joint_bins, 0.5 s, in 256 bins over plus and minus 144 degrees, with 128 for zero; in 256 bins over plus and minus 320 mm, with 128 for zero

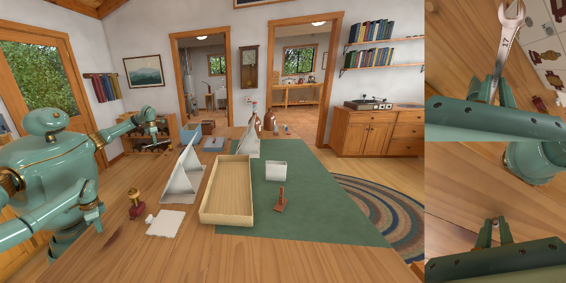R joints 93 43 -88 127 116 -110 -103, 412 -149 30, 0 0 -100, -68 73 0, 16. L joints 132 71 -94 112 158 -137 137, 443 366 230, 0 0 -100, 69 -73 0, 16. Torso joints 210. Base. Camera 1072 -623 630, -22 91 -36, 98 20 -8

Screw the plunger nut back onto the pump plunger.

139 116 130 116 143 123 125 1 128 128 128 128 128 128 128 0 128 128 128 128
